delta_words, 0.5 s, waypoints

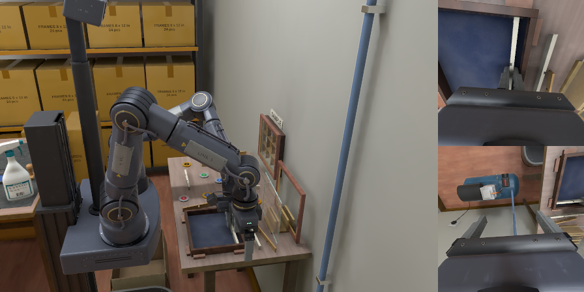R 74 674 801, 0 100 0, -18 0 98, 110. L 56 854 1116, 0 100 0, 98 0 18, 7. Base. Camera 876, 1 43 90, 100 -1 0

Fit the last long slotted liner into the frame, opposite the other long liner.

R away 1 tipaway 0 L left 2 up 13 near 1 tipaway 0 open 15 B500500500
